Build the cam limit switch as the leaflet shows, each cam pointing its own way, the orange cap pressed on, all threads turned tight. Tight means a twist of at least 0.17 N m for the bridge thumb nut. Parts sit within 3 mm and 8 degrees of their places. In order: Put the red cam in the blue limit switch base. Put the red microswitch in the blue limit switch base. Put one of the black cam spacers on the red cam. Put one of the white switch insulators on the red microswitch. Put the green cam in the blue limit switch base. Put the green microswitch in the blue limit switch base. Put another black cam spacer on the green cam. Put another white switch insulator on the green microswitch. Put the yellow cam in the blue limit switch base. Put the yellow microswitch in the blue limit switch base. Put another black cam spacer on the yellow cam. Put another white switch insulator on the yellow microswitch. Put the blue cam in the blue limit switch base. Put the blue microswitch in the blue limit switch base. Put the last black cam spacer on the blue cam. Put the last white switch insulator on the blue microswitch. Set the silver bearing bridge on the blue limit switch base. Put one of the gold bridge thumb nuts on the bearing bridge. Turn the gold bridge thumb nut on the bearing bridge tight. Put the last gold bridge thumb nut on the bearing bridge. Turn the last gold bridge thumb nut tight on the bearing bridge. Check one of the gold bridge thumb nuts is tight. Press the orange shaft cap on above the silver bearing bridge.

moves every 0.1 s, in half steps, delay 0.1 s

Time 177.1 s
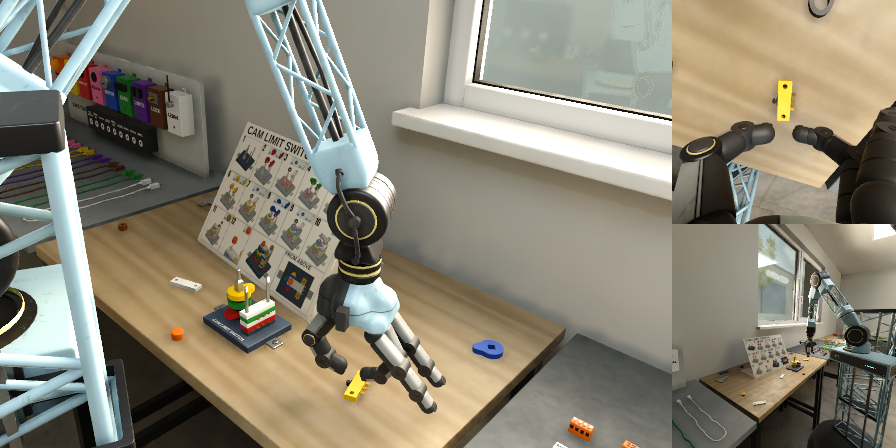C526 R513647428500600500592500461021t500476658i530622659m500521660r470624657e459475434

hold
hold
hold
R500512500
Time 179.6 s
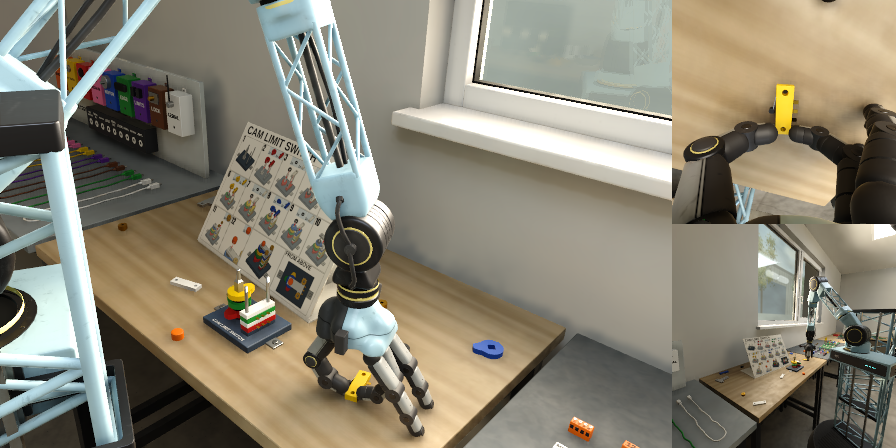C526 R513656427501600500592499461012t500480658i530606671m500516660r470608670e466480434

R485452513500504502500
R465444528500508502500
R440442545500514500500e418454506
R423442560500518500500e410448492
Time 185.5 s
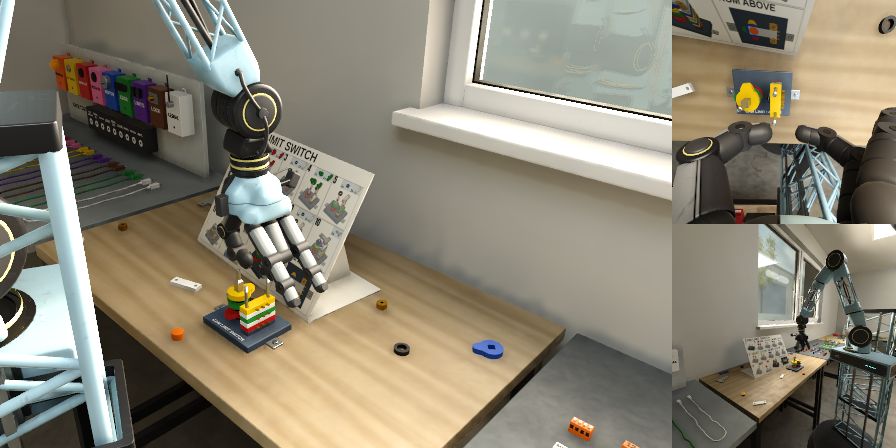C526 R477623462502600500572499431028t500473657i530623659m500525660r470624657e423458426

R635544487500506502500e602544541
R633552486e608552541
R629558486500506500500e608558537
R629560488
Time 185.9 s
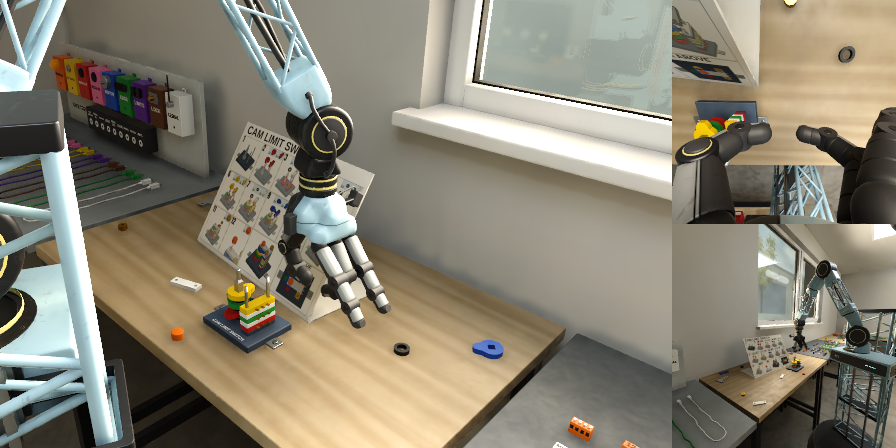C526 R504633460500600500570500428029t500473657i530622659m500525660r470624657e444468435

R627562486500506500500
R619556488
R605550491502504498500
R580538494
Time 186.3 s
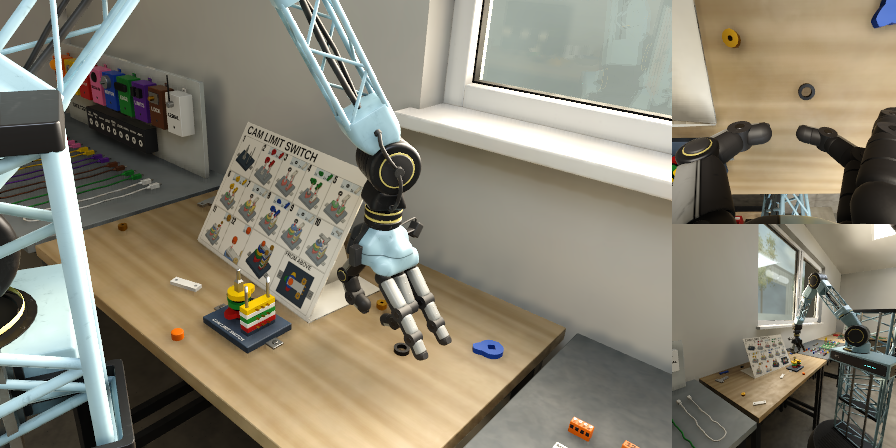C526 R528644458499600500568500426029t500473657i530622659m500525660r470624657e463481439

R554526495500502498500
R530514497500502498500
hold
hold
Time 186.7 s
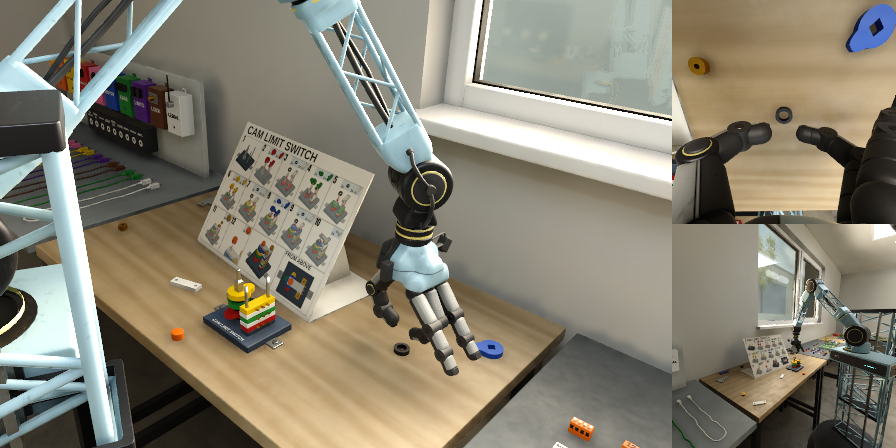C526 R536648458500600500567500425029t500473657i530622659m500525660r470624657e469486440

hold
hold
hold
R500500500
hold
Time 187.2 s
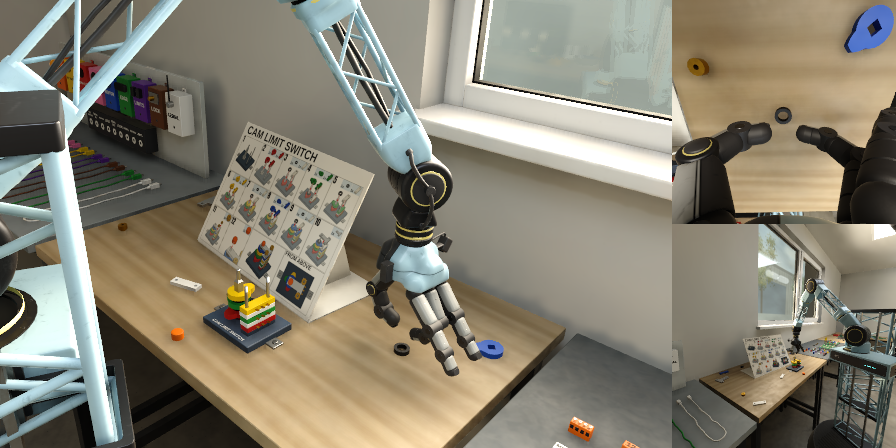C526 R535648458500600500567500425029t500473657i530622659m500525660r470624657e469485440

hold
R500512500
R500526500
R500538500
R500540500
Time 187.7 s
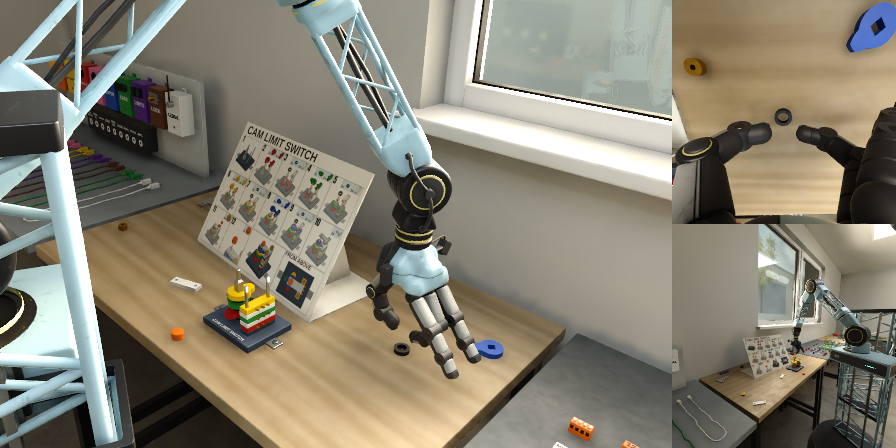C526 R535651458500600500567500425029t500473657i530622659m500525660r470624657e471488441

R498534500
R500524500t500503500i500502498m500498500
R500512500t500506500m500495500
Rm500495500
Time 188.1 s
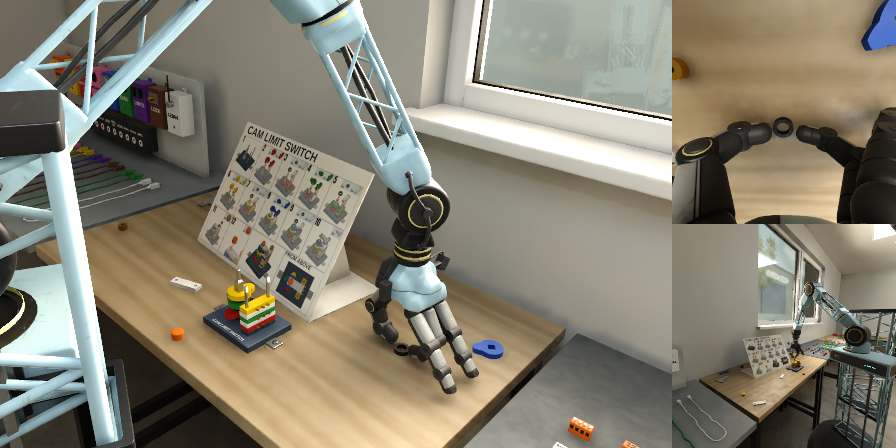C526 R535657458500600500567500425029t500473657i530622659m500525660r470624657e474491442

R498502498m500495500
Rt500498500m500499499
Rt500500499i500502498m500496497r500497502
Ri500498501m500495497r500493506
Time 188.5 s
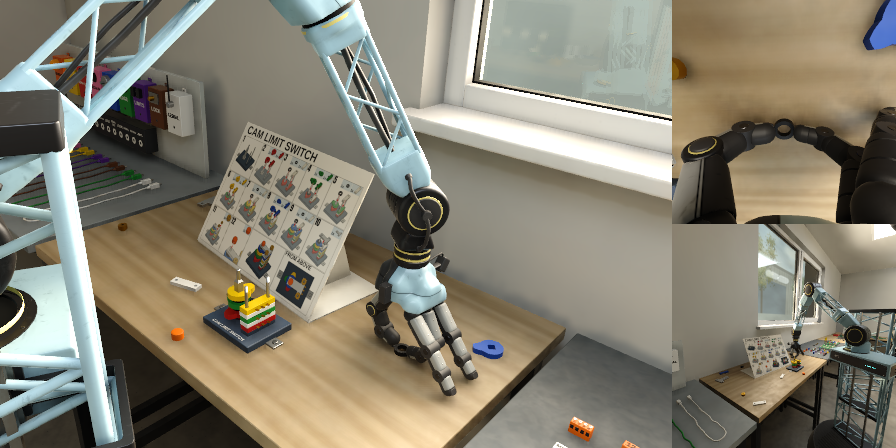C526 R535658458500600500567500425022t500476658i530621660m500522660r470624657e474491442

Rt500502499i500496503r500492506
Ri500497503m500496499r500493506
Ri500499501r500492506
Rt500503499r500492505
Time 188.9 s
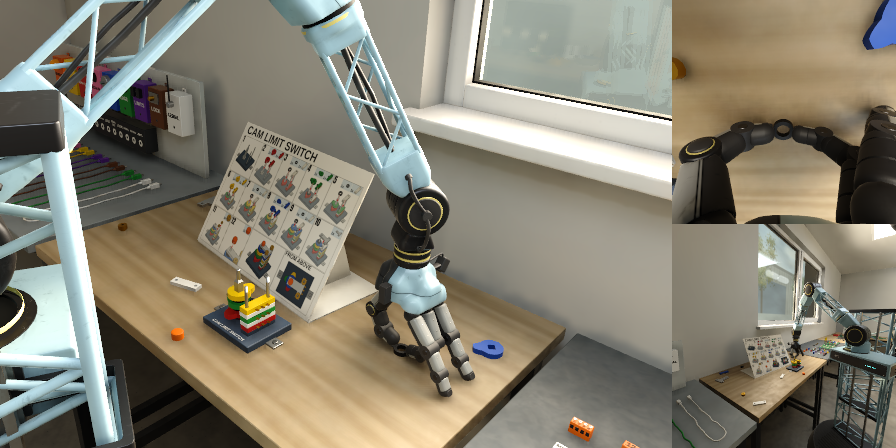C526 R535658457500600500567500425020t500476657i530616664m500520659r470616664e474491442

Ri500498501r500493505
R500496502m500496499r500492505
R500486502t500504499i500498502m500495499r500492505
R494470504i500492505m500494498r500492505
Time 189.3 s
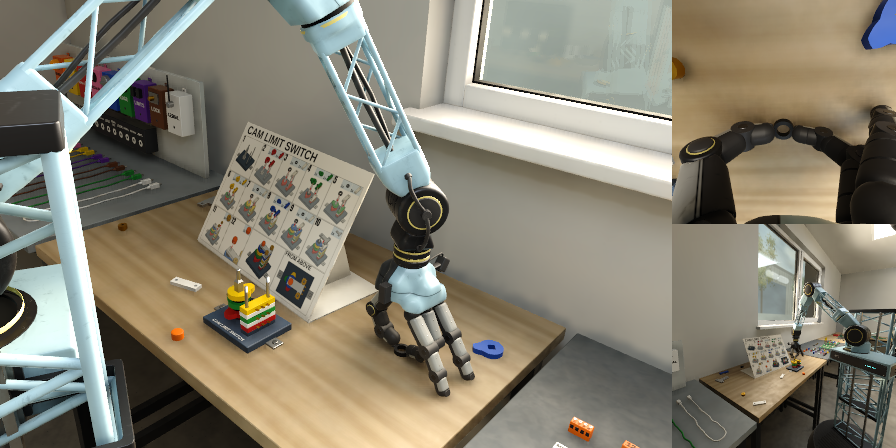C526 R535657457501600499567499425020t500477657i530615665m500520659r470612667e473491443

R486452503t500504498r500492505e473464481
R465438510t500505498i500492505m500493497r500492505
R441432515500498500500i500492505r500493504
R419430522500496500500i500492504
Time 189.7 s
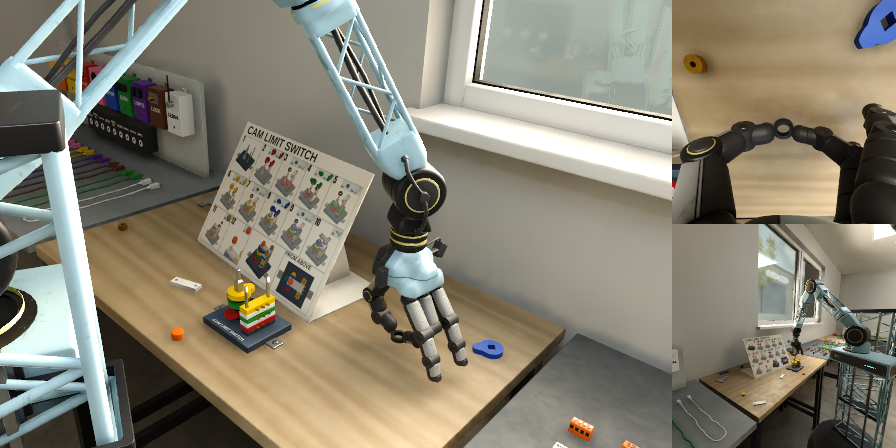C526 R531647459500600500567500425020t500477658i530606671m500520660r470600674e464482440

R409428526
R407428526500496502500
R407432527i500495502r500498501
R402440529500496502500
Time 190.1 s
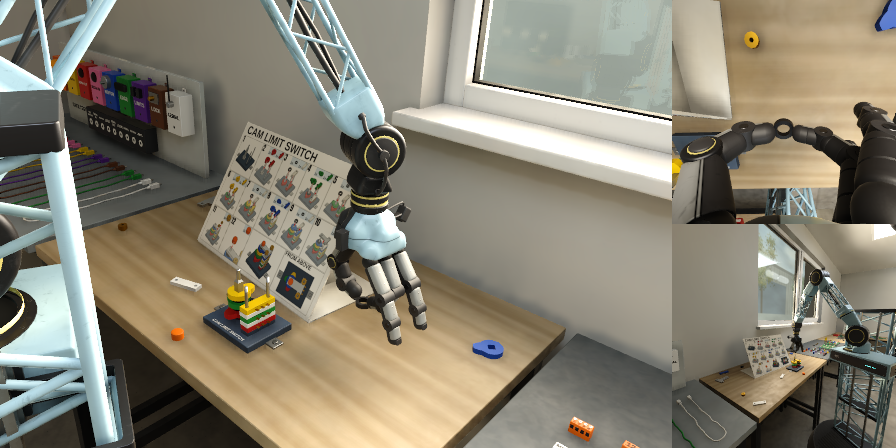C526 R513633463501600500569500427020t500477658i530599674m500520660r470598675e446469436

R396450529498496502500
R390464529498496502500
R386480533500496502500
R386494533500496502500
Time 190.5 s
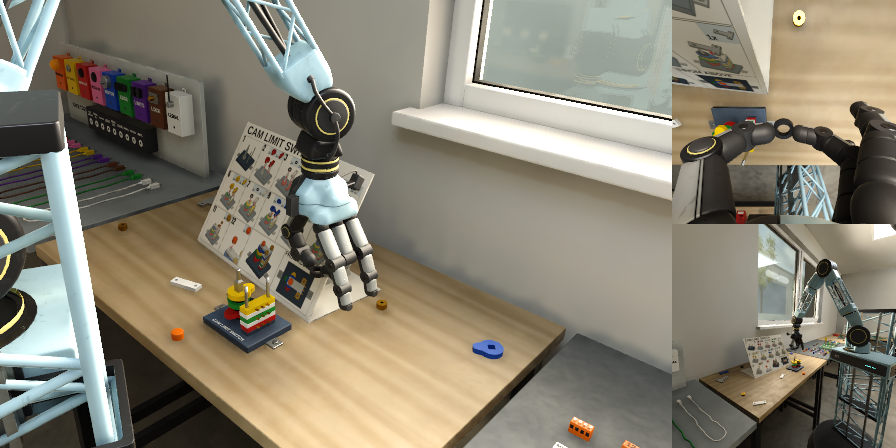C526 R492624469501600500570500429020t500477658i530595676m500520660r470596676e430462432

R388504533500496502500
R394510529500496500500e460490496
R409510526500496500500
R431510519
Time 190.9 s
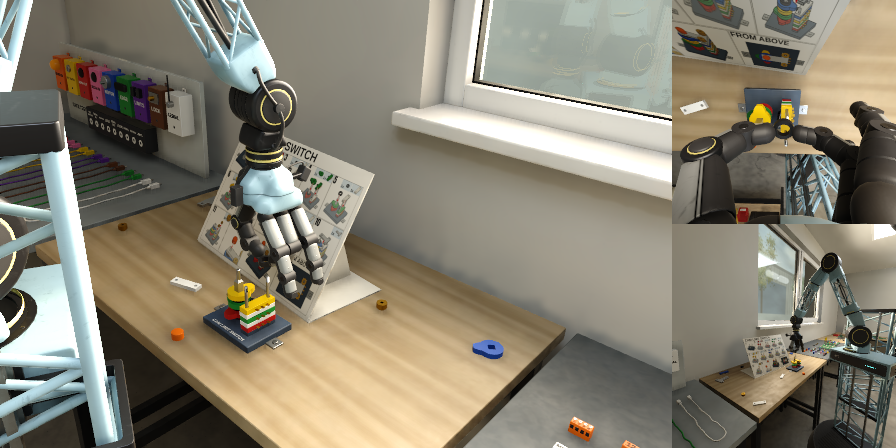C526 R470625475501600500572499431020t500477658i530595676m500520660r470596676e420459432

R457514514500498502500
R480514507
hold
hold
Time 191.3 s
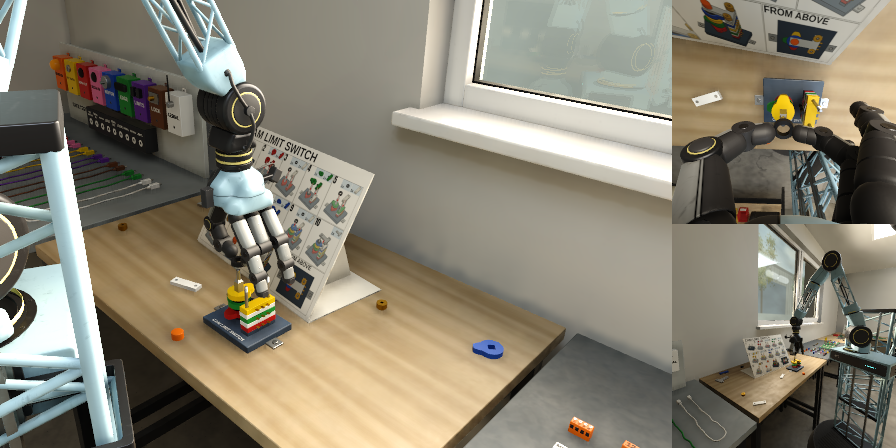C526 R462627477501600500573500432020t500477658i530595676m500520660r470596676e419459433

hold
hold
hold
R498502498
R498504498
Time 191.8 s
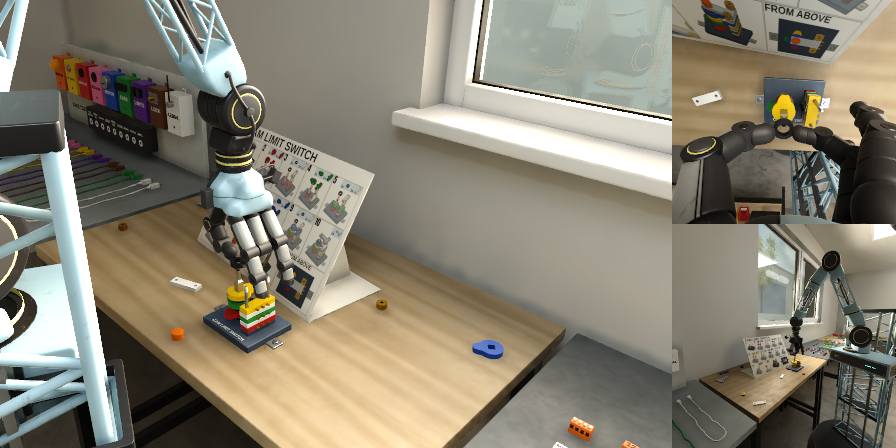C526 R462627477500600500573500432020t500477658i530595676m500520660r470596676e419459433

R500506498
R500506500
R500512500
R500518500
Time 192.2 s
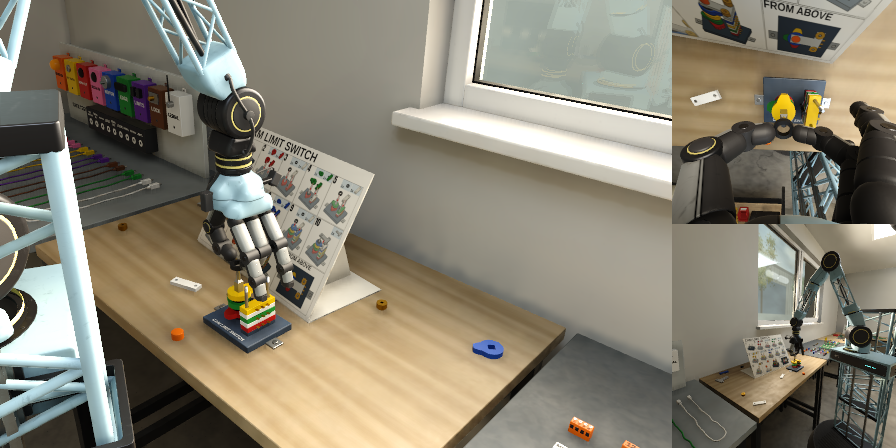C526 R462629477500600500573500432020t500477658i530595676m500520660r470596676e420460434

R500522500
R500524500
R500524500
R502524500
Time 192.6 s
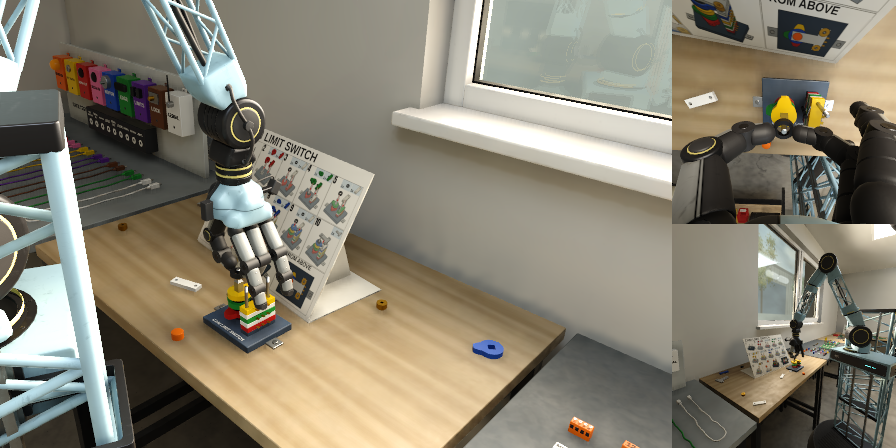C526 R462634477500600500573500432020t500477658i530595676m500520660r470596676e422462438

R500526500
R500528500
R500526500
R500520500t500504498m500495499
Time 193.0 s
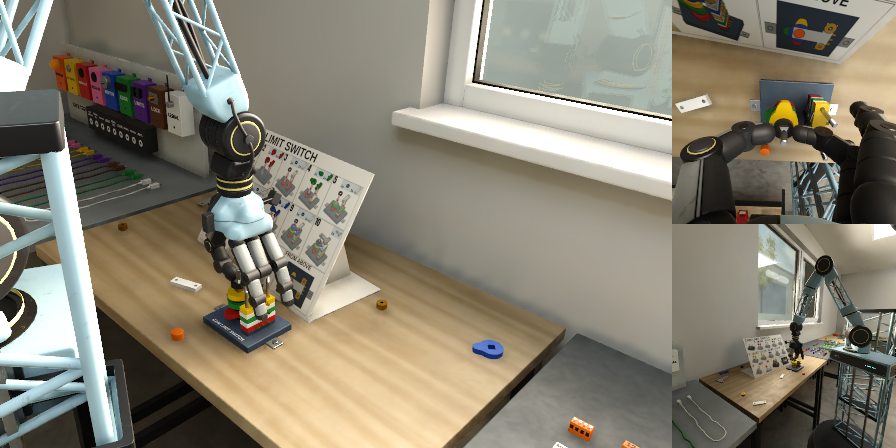C526 R462639477500600500573500432020t500477658i530595676m500520660r470596676e425465443

Rt500501499m500498499
Rt500499500m500500499
R500498500m500501500
Rt500498500m500502500
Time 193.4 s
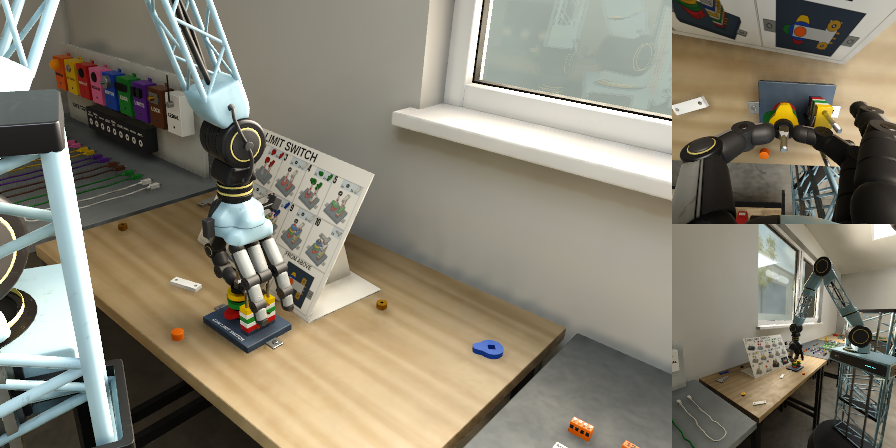C526 R462640477500600500573500432020t500477658i530595676m500520660r470596676e426466444

Rt500496500i500511494m500504500r500511494
Rt500496500i500517491m500505500r500517490
Ri500517490r500520487
Ri500515490m500502500r500515489
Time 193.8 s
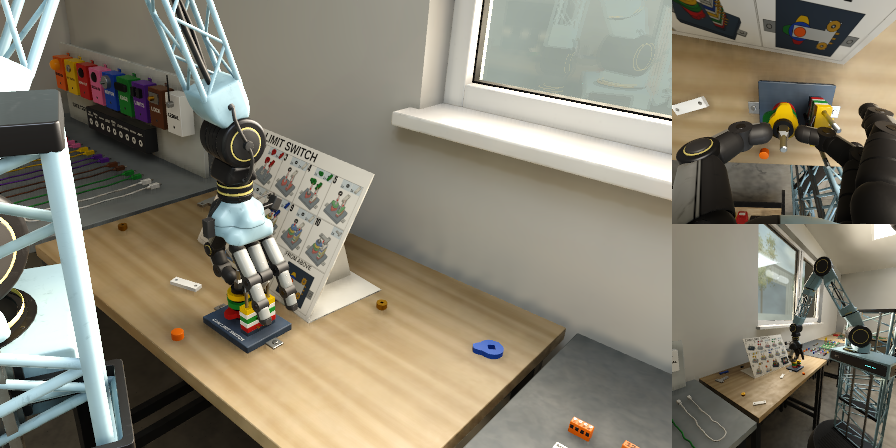C526 R462640477500600500573500432028t500473658i530609668m500525660r470612667e426466443

Ri500513491r500512491
R500492500i500510493r500508494
R500480500i500506495
R500458500r500501499
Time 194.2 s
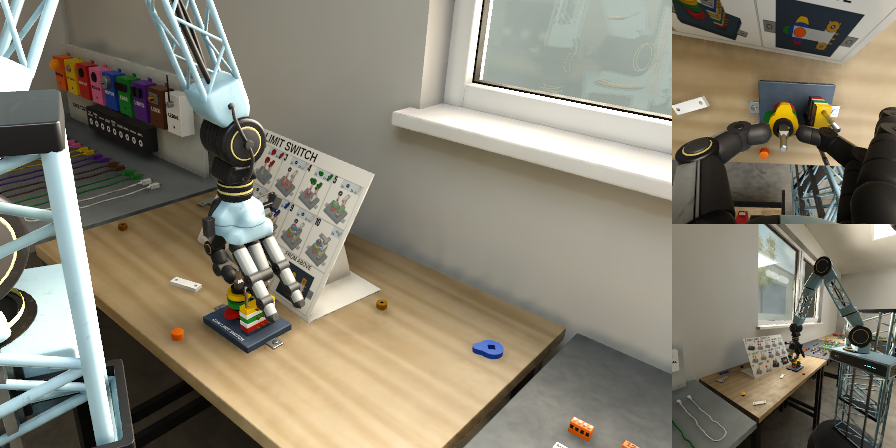C526 R462639477500600500573500432030t500472658i530622659m500525660r470624658e426466443

R500438498r500501499
R490430508500508500500t500504500m500497500
R473438521500524500500t500501500m500498500r500501499
R452464540498542500500t500503499i500495504m500495498r500499501
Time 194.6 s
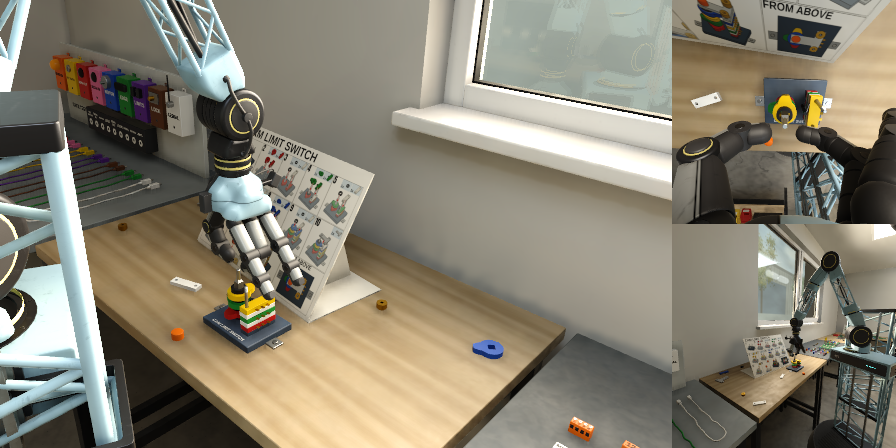C526 R460626478500600501568500427026t500474658i530624657m500524660r470623659e416459433

R435494555498558502500t500502500i500501500m500498500r500502498
R425518564500570502500t500501500i500501499m500499500r500502498e458514546
R419534570500576500500t500502499i500498502m500496499r500499500e455524560
R416544572500580500500t500501500i500502499m500500501r500502498
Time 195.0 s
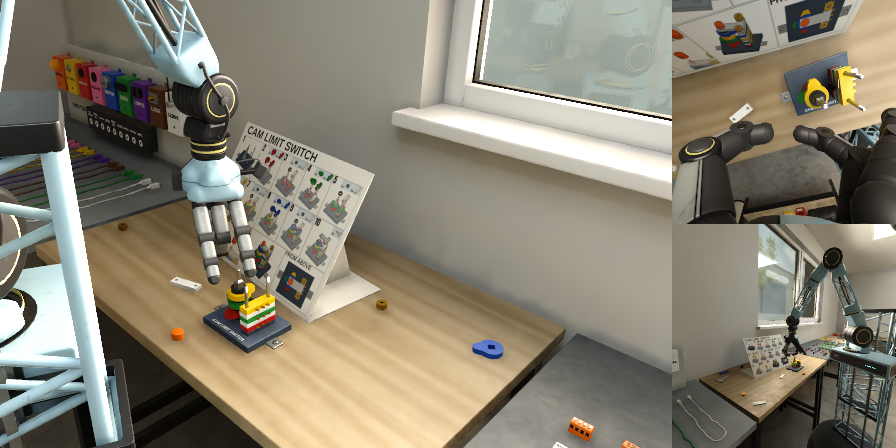C526 R446627490500600500529500404022t500476657i530623658m500521659r470621660e406461441

R414558574500580500500t500501500i500501500m500498500r500503497
R419568570502576500500i500502498m500501501r500503497
R431570559502564500500r500503497
R446562545502552500500i500501499r500503497
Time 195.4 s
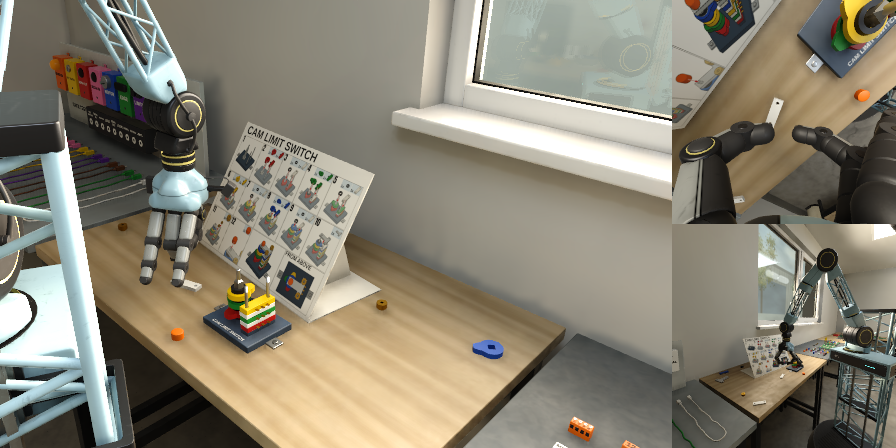C526 R429640504501600500477500403021t500476657i530622659m500520660r470618663e394470458

R462546532502538500500i500504496r500503497e463538552
R477532521502524502500r500503497e470528537
R487516511502512502500e483516519
Rr500505496e496506506
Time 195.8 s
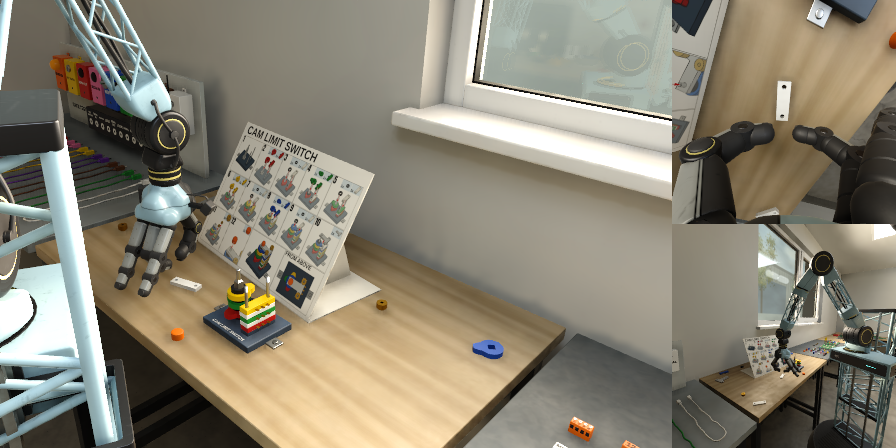C526 R424647508500600500459500409021t500476657i530622659m500521660r470616664e388476465

R500500500500500500500
Rr500506495
Rr500505496
Rr500504496
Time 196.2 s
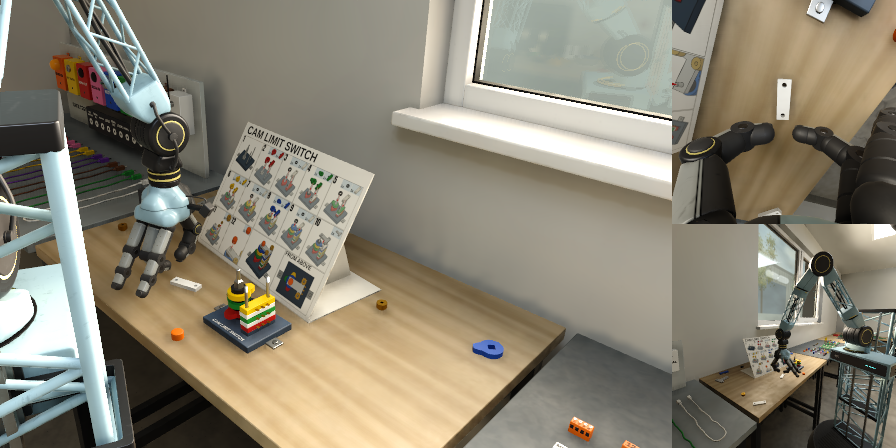C526 R423648509500600500458500409021t500476657i530622659m500521660r470621660e387477466

Rr500503497
hold
hold
R502512498
R502526498
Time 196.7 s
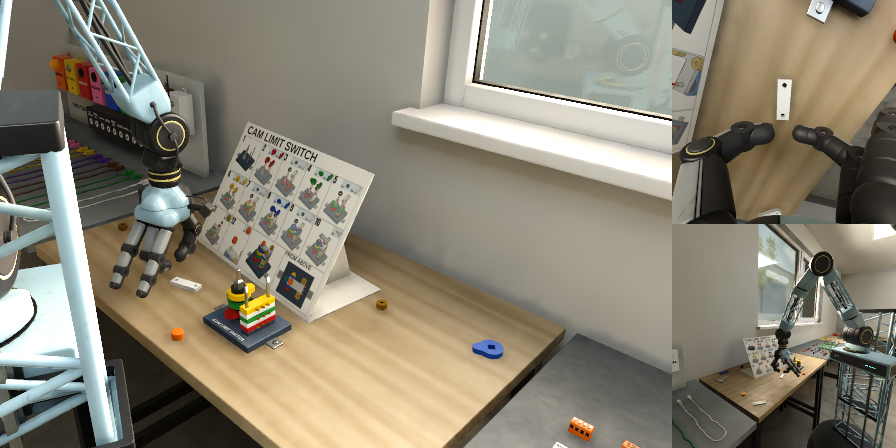C526 R423648509500600500458500409021t500476657i530622659m500521660r470624657e387477466

R502540498
R500540500
R500534498
R500522500t500502500i500503498m500498500
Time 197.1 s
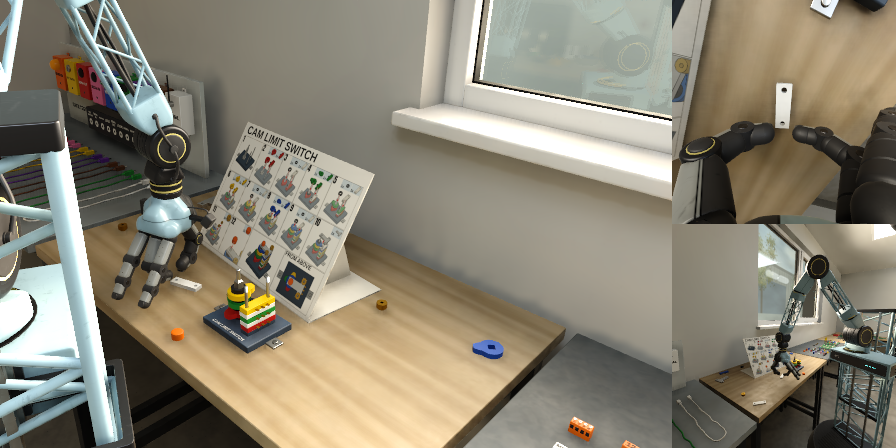C526 R424655508500600500458500409021t500476657i530622659m500521660r470624657e390482472

R500512500t500505500m500495500
R500506500
Rt500504500m500495500
Rt500499500m500499500
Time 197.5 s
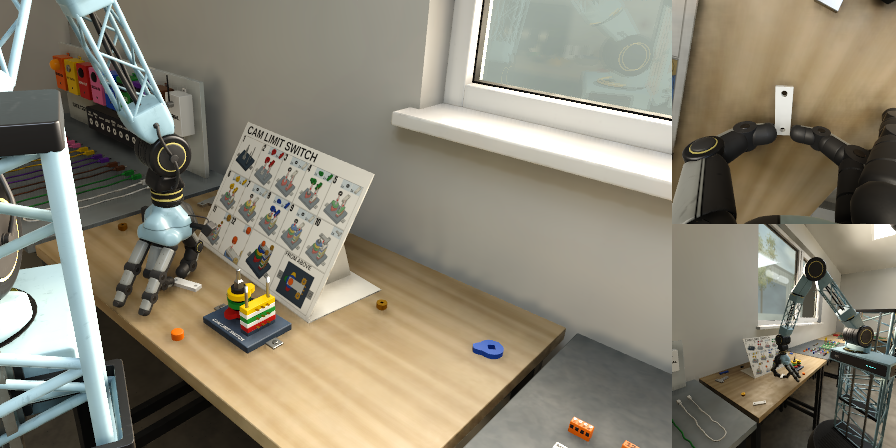C526 R424658508500600500458500409014t500480658i530624657m500517660r470624657e391483473

Rt500500499i500499501m500497498r500499501
Rt500501498i500494505m500495497r500494505
Rt500502499i500493506r500493506
Rt500503499i500492506m500496499r500492506
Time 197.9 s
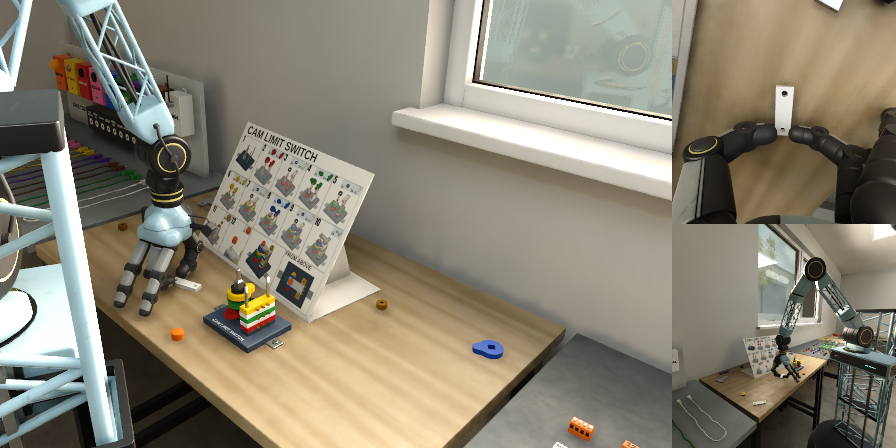C526 R424658508500600500458500409013t500479657i530620661m500516659r470620661e391483473

Ri500492506m500495499r500492506
Rt500504499i500492506m500494498r500492506
Ri500492505r500492505
R500494500t500505498i500492505m500494497r500492505
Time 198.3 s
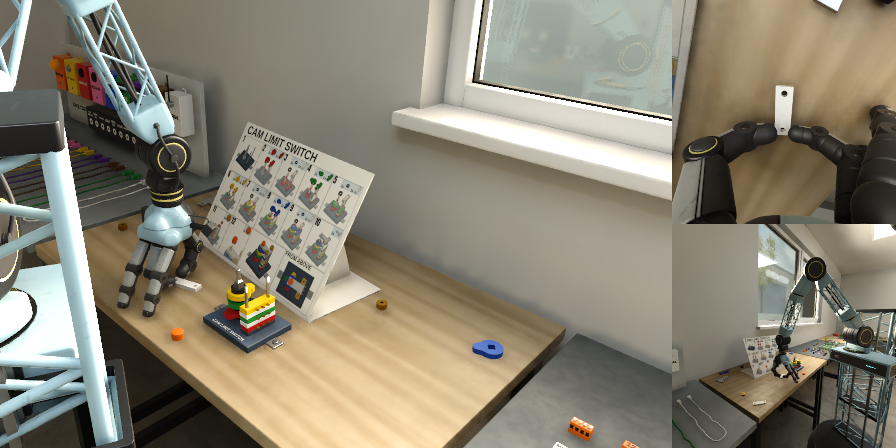C526 R424657508500600500458500409013t500479658i530613666m500515660r470613666e391483473

R500484500i500492505r500492505
R504468496502496500500i500492505r500492505e499476472
R511448488502492500500i500492505r500492505e500462456
R525430475502480498500i500492504r500492504e507450438
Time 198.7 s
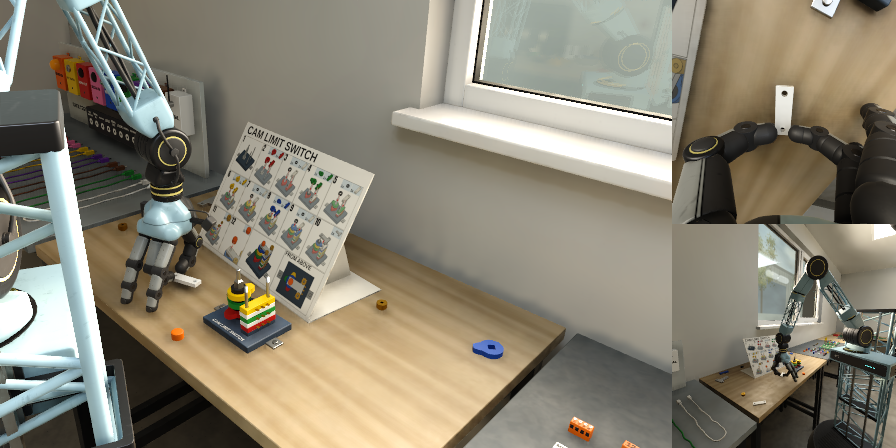C526 R425652507500600500461500408012t500480658i530603672m500515660r470603672e390479468

R538420458500468498500i500493503r500494503e518442425
R551416444498458500500i500495502r500495502
R559412439500452500500
R561416435500448500500
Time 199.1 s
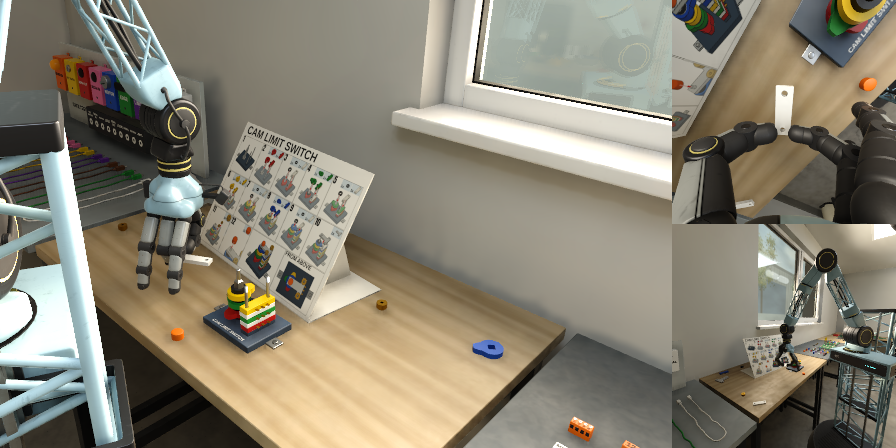C526 R434635498500600501486501401012t500480658i530596675m500515660r470596676e396466451

R565420429498446500500
R570436423498442500500
R578458418498436500500
R578484416498436500500
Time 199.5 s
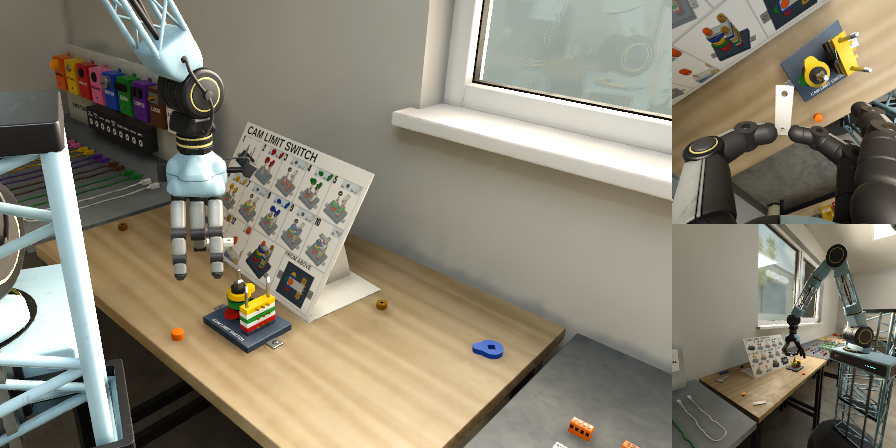C526 R448622483500600501527501404012t500480658i530596676m500515660r470596676e404457433

R574504423498440498500
R565516431498446498500
R559518439500452498500
R553518444500458500500
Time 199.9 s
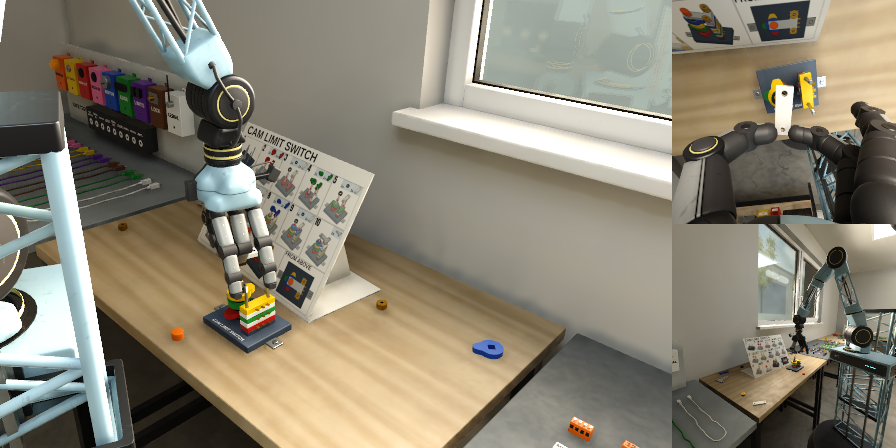C526 R462624469500600501561500421012t500480658i530596676m500515660r470596676e414457428

R538520460500470500500
R521520477498482500500
R508514492
hold
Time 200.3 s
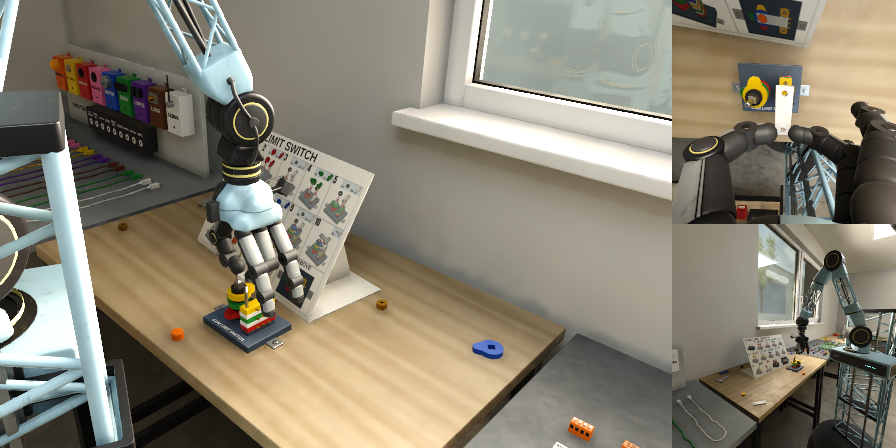C526 R467627463499600500573501431012t500480658i530596676m500515660r470596676e419458429

R500500500500500498500
hold
hold
hold
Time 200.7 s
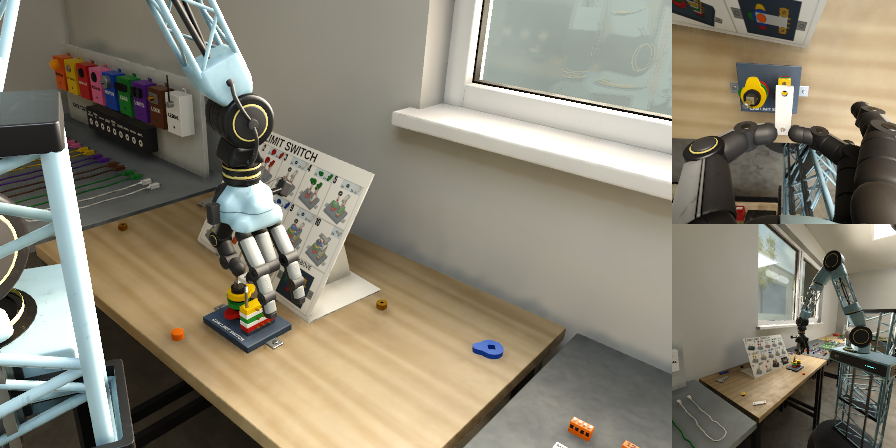C526 R468627463500600500573500431012t500480658i530596676m500515660r470596676e419458430

hold
R500504500
R500510498
R500514498
R500514500
R500516500
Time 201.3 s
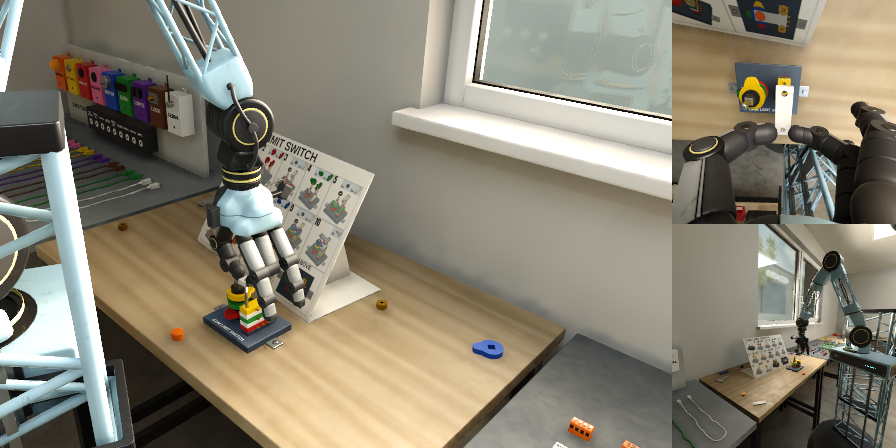C526 R467629463500600500573500431012t500480658i530596676m500515660r470596676e420459431

R500516500
R500516500
R500514500
hold
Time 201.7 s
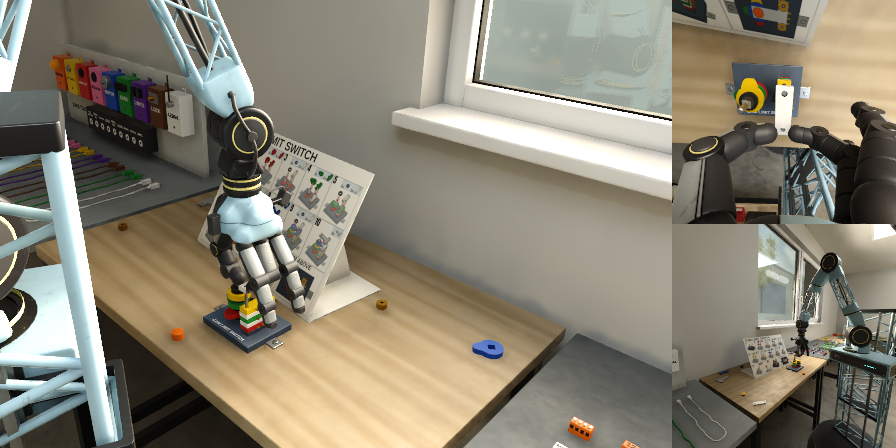C526 R467633463500600500573500431012t500480658i530596676m500515660r470596676e422461434

hold
hold
hold
hold
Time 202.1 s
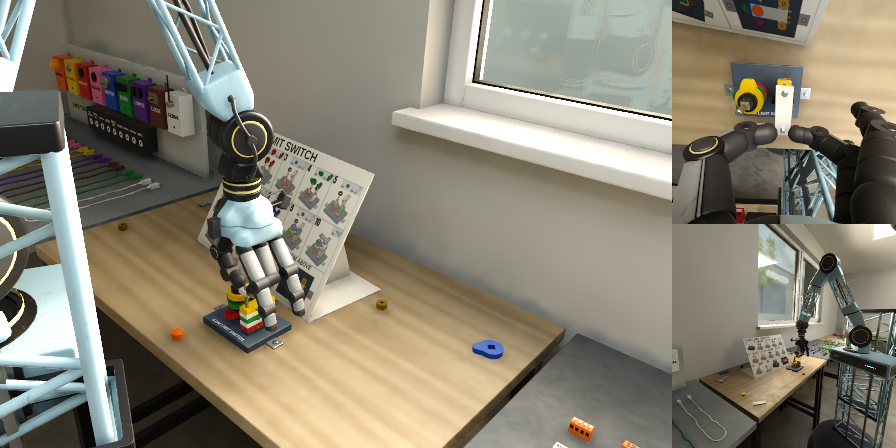C526 R468633463500600500573500431012t500480658i530596676m500515660r470596676e423461434

R500508500
R500518498
R500528498
R502530500
R500524500
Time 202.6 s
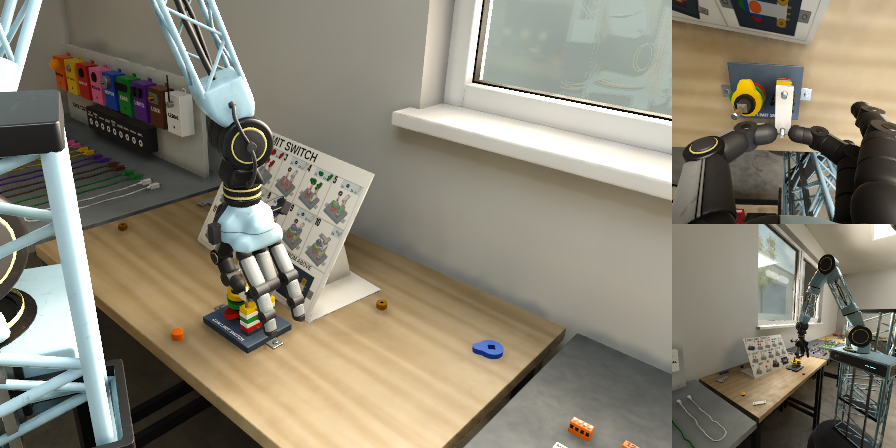C526 R468637463500600500573500431012t500480658i530596676m500515660r470596676e426463438

R500516500t500504498i500499501m500496499r500499500
Rt500501499i500499500m500498499
Rt500499500i500500499m500501500r500501500
Ri500501500r500501500
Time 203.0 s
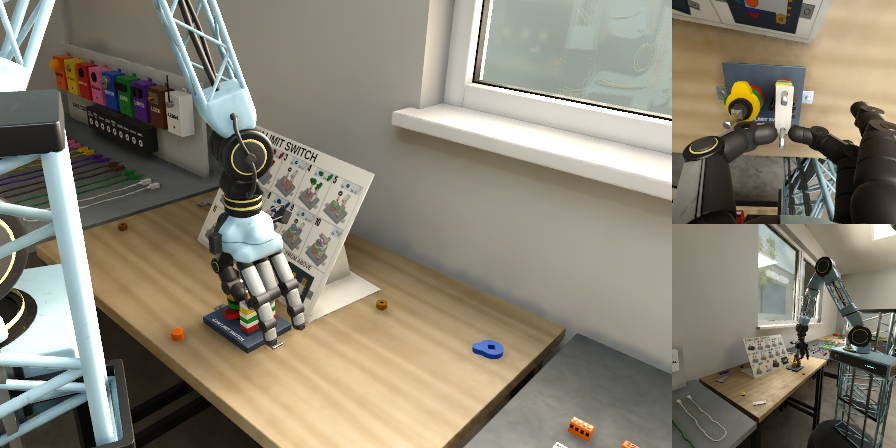C526 R468640463500600500573500431013t500480658i530595676m500515660r470595676e428464439

Rt500498500i500501500m500502500
Rt500496500i500512494m500505500r500513493
Rt500498500i500519489m500505500r500519489
Ri500520488r500519488
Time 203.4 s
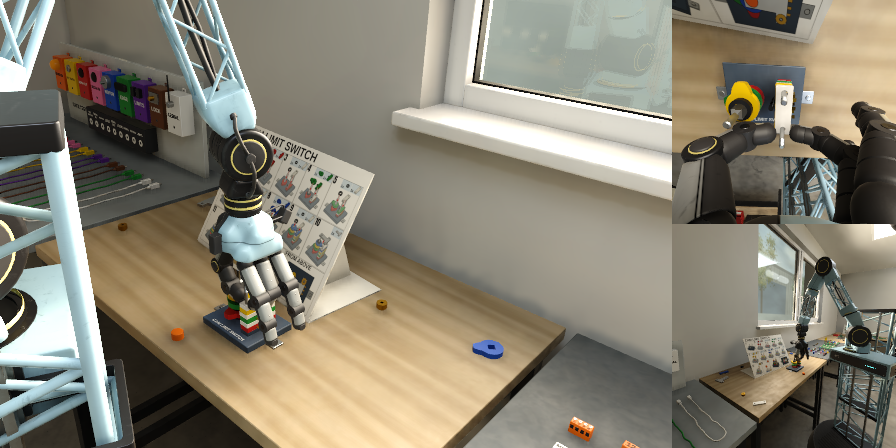C526 R468640463500600500573500431018t500477658i530602673m500519660r470603672e428464439

Ri500516488r500515489
Ri500510492r500511492
R500492500i500507494r500507494
R500480500r500504497
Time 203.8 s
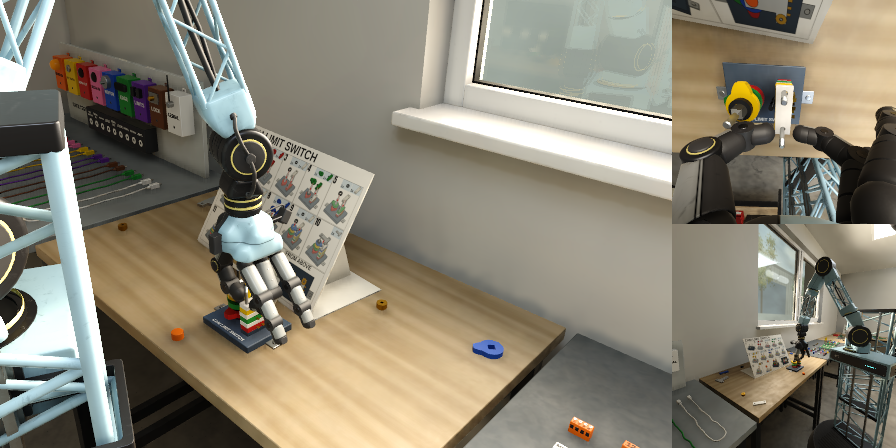C526 R468640463500600500573500431021t500477658i530620660m500521660r470621660e428464439

R500462500
R500442500e462472452
R510434498500496500500t500497500m500503500e467470446
R532436498500486500500t500493500m500507500e480478451
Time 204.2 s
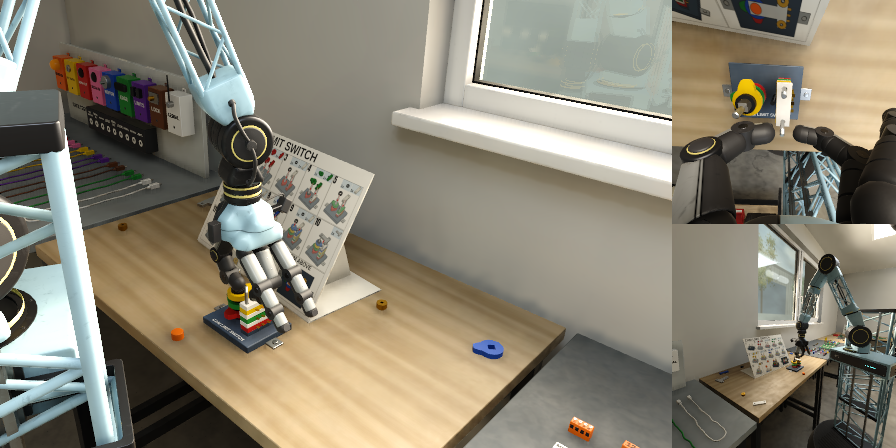C526 R468631463500600500573500432021t500477658i530624657m500521660r470625657e421459431

R560460497500474502500t500490501m500510500
R586492496498462502500t500491501m500508500
R602518495498456500500t500494500m500505500
R612528495500452500500
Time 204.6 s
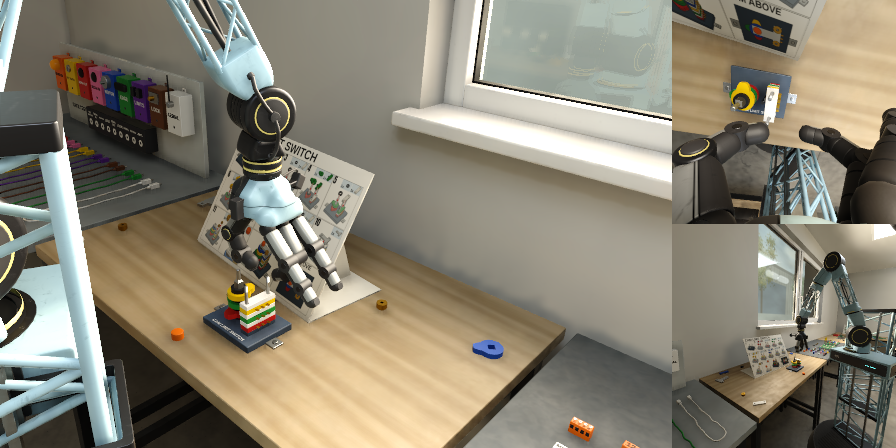C526 R481625462500600500585500448040t500467658i530624657m500531660r470625657e428460430

R616528494500448500500
R625528492500446498500
R628528494500444498500
R630530494502444498500
